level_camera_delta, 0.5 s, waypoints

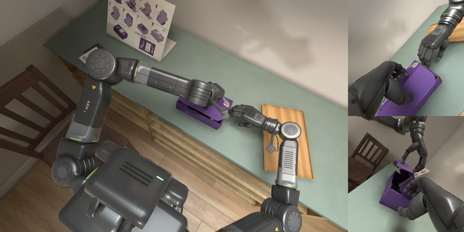R 316 710 303, -43 85 30, -70 -52 49, 43, tips 15 17 125, 21 76 125, 4 75 126, -12 76 122, -27 78 110. L 195 631 343, 4 100 4, -74 5 -67, 48, tips 15 -15 124, 21 -78 125, 4 -79 125, -13 -79 122, -27 -81 109. Base. Camera 1602, 5 91 40, 100 -5 0

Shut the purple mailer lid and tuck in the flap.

R492528504500500500499t500500500i500500501m500500500r500500500l500500500 L499499500500500500501t500501500i500500500m500500500r500500500l500500500 B500500500
